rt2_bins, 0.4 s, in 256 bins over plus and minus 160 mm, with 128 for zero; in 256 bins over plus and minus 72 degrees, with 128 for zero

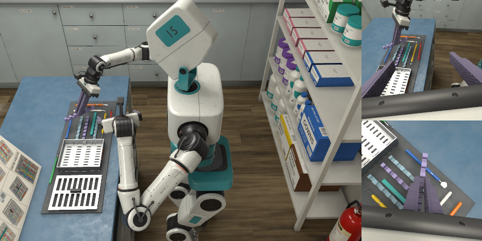R 577 -175 82, 40 31 -86, 61 -79 0, 11. L 345 60 274, 23 -79 -57, -96 -29 3, 128. Base. Camera 114 1128 1299, -1 -72 -70, -100 0 2

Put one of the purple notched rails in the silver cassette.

0 127 205 126 128 128 169 255 128 128 128 128 128 128 0 128 128 128
